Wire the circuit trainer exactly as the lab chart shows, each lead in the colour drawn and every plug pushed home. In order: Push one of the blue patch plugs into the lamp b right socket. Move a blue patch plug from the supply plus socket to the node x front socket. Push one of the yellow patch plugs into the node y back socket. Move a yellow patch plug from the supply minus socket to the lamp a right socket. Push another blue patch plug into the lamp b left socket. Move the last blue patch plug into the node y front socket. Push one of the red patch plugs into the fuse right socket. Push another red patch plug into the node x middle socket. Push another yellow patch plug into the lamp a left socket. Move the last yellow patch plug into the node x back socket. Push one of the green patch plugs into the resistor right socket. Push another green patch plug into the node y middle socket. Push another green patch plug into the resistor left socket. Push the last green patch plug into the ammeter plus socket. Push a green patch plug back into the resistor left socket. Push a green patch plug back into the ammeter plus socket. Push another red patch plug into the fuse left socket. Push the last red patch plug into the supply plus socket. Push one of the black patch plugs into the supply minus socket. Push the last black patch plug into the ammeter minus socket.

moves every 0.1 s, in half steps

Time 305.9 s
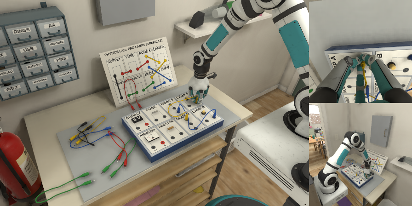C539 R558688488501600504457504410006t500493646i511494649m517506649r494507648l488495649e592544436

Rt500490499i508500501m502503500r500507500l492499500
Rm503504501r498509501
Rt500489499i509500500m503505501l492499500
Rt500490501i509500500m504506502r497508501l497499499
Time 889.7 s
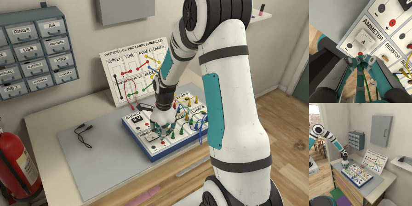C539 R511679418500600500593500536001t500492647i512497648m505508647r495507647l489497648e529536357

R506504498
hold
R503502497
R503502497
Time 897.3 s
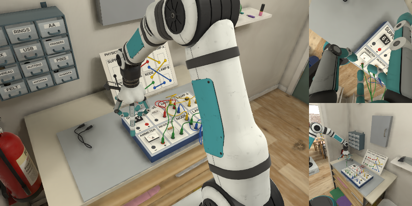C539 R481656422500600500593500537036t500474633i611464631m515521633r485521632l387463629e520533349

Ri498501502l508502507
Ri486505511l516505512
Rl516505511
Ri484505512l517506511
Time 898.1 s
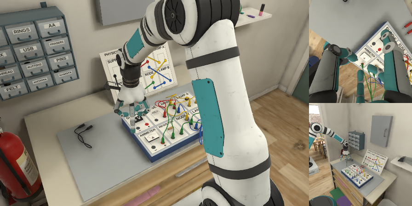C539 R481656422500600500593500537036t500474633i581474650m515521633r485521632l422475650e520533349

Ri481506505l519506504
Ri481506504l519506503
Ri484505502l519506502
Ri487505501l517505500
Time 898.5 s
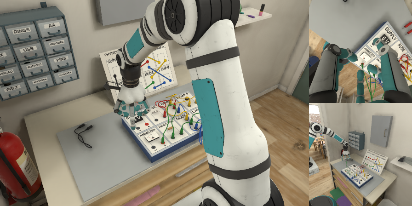C539 R481656422500600500593500537035t500475633i560480654m515521633r485521632l444482654e520533349

R501498504500498500500i489504500l513504499
R492498525502492499500i491503499l509503499
R483500552504484499500i493502499l508503498
R473500576506470500500i493502499l507502498
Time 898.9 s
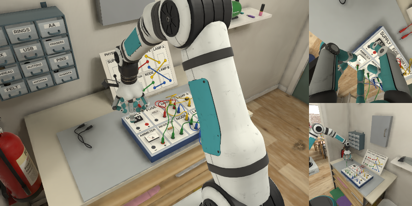C539 R478656430500600502589499545036t500474633i549484654m515521633r485521632l457486652e519536353

R470500593510460499500i494502498l506502498
R469502604513450496500i494502498l505502497
R472508607515442496500i495502498l505502497
R479518612517436493500i494502498l505501497
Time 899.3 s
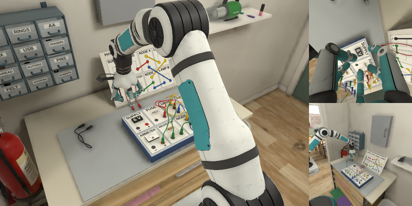C539 R472658453501599511565491575036t500474633i542486651m515521633r485521632l464488649e514546364

R489528611518434491500i494502497l504501498
R499540608520436490500i495502497
R508550606518440489500i495501497
R515560598515446487500i496501497
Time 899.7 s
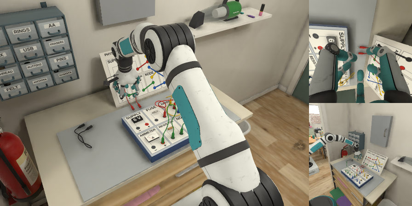C539 R472667476501597523524478594036t500474633i535489648m515521633r485521632l467489647e511562376

R513568586514454490500i497501498
R509574564512468492500
R507576540507480496500
R503568518
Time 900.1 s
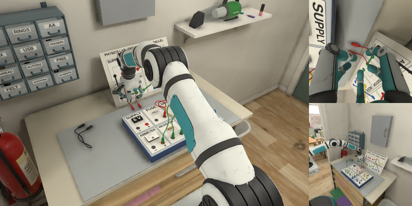C539 R473683488501596528502472596036t500474633i533489646m515521633r485521632l467489647e510580384

R504554505504498499500
R502528499
R501510498
hold
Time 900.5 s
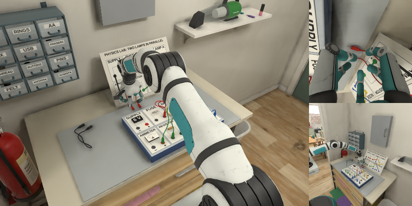C539 R473689489501596530502470596036t500474633i533489646m515521633r485521632l467489647e509585386

hold
hold
hold
R501496498
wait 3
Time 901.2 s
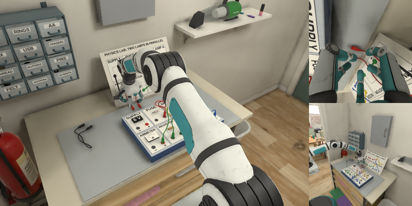C539 R473689489501595530502470595036t500474633i533489646m515521633r485521632l467489647e509585386

R501510496492496500500
R500522494485494500500
R501526496484494500500
R501520496486496502500
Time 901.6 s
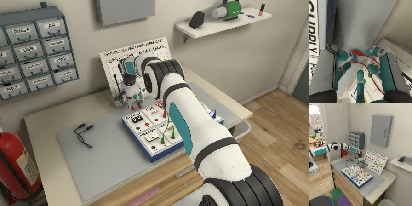C539 R473693488500598520499480598036t500474633i533489646m515521633r485521632l467489647e509592388

R503512495490498501500
hold
hold
hold
R501502498
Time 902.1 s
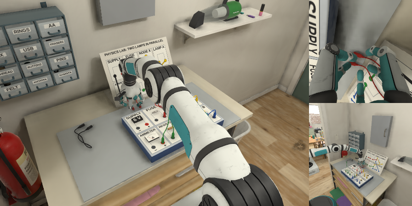C539 R473695488500599517498483599036t500474633i533489646m515521633r485521632l467489647e510596388

R502506499
hold
hold
hold
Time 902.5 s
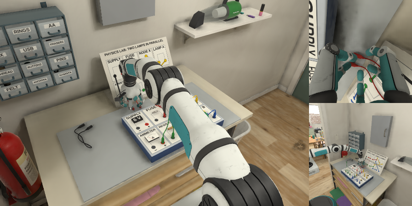C539 R473696488500599517498483599036t500474633i533489646m515521633r485521632l467489647e510598389

R501498498
Ri498500500l502501500
hold
Ri496501499l504501499
Rl504501499
Ri496502499l504501499
Ri496502499l504501499
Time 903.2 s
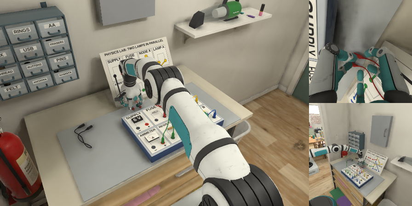C539 R473696488500599517498483599036t500474633i529490646m515521633r485521632l471490646e510598389

Ri496501499l504501499
Ri496501499l504501499
Ri496501498l504501499
Ri496501498l504502498
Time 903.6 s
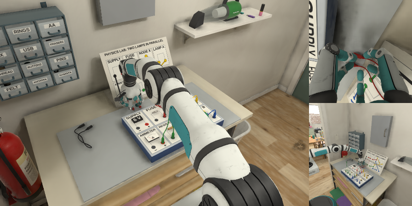C539 R473696488500599517498483599036t500474633i525492644m515521633r485521632l475492645e510598389

Ri496501498l504502498
Ri496501498l504502498
Rl504501498
Ri498501499
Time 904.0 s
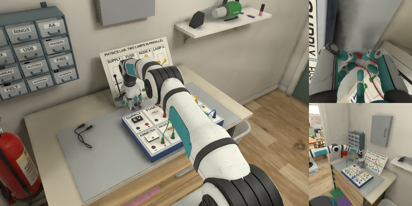C539 R473696488500599517498483599036t500474633i520493642m515521633r485521632l480494643e510598389

R503508497i498501499l503501499
R503516497l503501499
R502520499l503501499
R502518499i498501500l503501499
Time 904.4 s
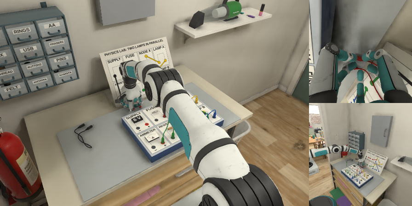C539 R473699488500599517498483599036t500474633i519494641m515521633r485521632l483495642e510600389

R501516498l503501499
R501506498l503501498
R501502498i498501499
Ri498501499l503501498
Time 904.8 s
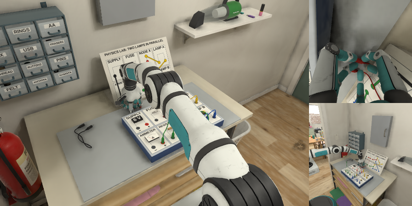C539 R473701488500599517498483598036t500474633i517495641m515521633r485521632l486496640e509602389

R501500498i498501499
R501500498i498500499
Ri498500499l502501499
R501500498
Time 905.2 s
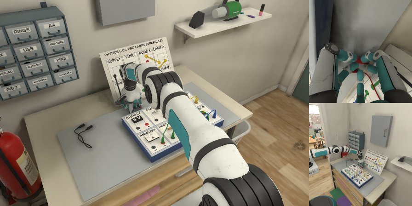C539 R473702488500599517498483599036t500474633i515495640m515521633r485521632l488496639e509602389

Ri498501499
R501500498
hold
R501500498i498501500
hold
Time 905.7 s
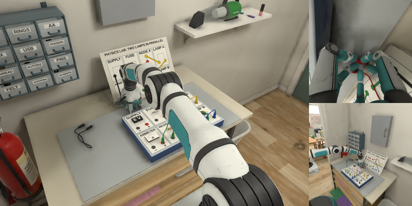C539 R473702488500599517498483599036t500474633i514496640m515521633r485521632l489497639e509603389

hold
Ri498500499
hold
hold
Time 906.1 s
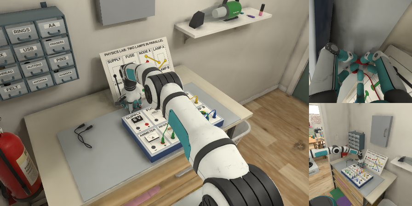C539 R473702488500599517498483599036t500474633i513496640m515521633r485521632l488497639e509603389

R502502499
R502506499
hold
R503504497
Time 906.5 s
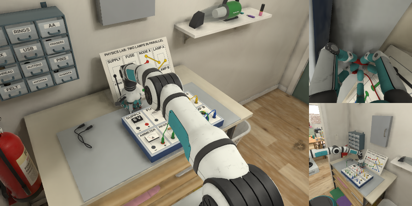C539 R473702488500599517498483599036t500474633i512496639m515521633r485521632l488498639e509604389

hold
R502504499i500500501l502498500
hold
hold
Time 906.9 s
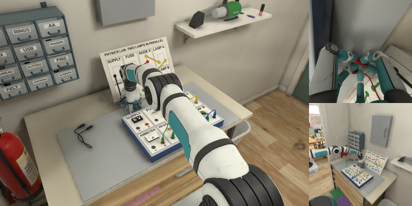C539 R473703488500599517498483599036t500474633i513496639m515521633r485521632l488498639e509604389

Ri492502500l508501500
Ri489503494l511502495
hold
Ri490503493l511501493
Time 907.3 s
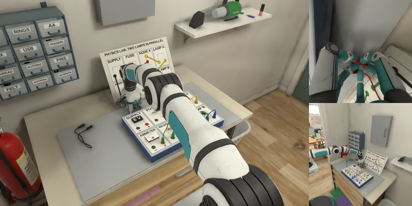C539 R473702488500599517498483599036t500474633i511497640m515521633r485521632l489499640e509604389

Rl511499494
hold
Ri491502495
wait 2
R502484499
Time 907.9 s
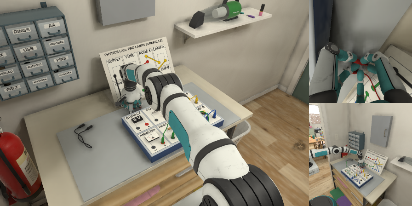C539 R473702488500599517498483599036t500474633i512497640m515521633r485521632l489499639e509604389

R501464498
R493440489
R483426478
R465434458500504500500
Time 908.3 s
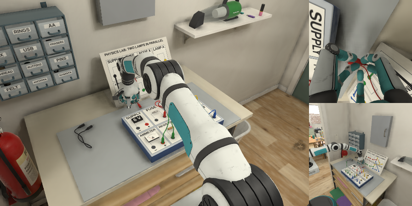C539 R470690485500598518498482598036t500474633i512498640m515521633r485521632l490499640e509592387

R451458441500510500500
R439476430500518500500
R438486426498524501500
R443492422498528501500
